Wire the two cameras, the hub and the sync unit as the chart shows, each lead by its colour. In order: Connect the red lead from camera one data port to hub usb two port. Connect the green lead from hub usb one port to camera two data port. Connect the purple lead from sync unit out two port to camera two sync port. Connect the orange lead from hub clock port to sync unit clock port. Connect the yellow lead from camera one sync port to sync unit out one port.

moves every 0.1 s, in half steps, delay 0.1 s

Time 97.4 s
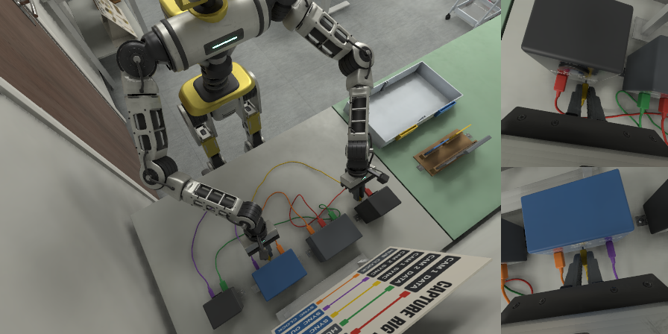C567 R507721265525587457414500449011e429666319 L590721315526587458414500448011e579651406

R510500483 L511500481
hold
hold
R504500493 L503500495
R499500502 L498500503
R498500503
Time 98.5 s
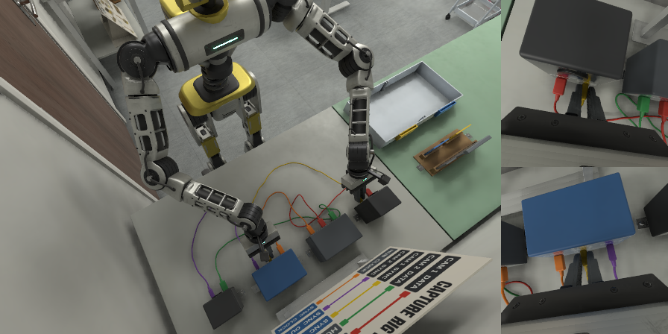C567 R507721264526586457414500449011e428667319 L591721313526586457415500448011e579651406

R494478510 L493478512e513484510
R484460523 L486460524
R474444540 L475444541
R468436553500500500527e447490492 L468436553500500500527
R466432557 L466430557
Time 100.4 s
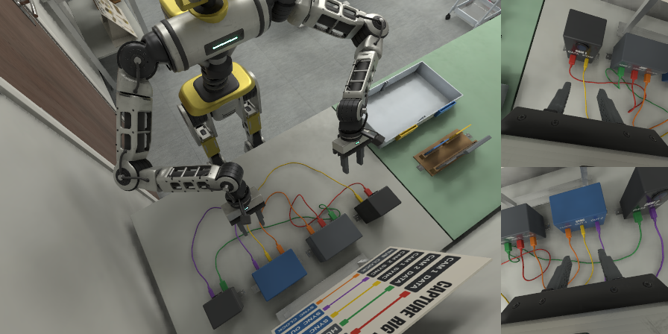C567 R496695284526586457414500449050e412663317 L579695333526586457415500448050e589640424

done
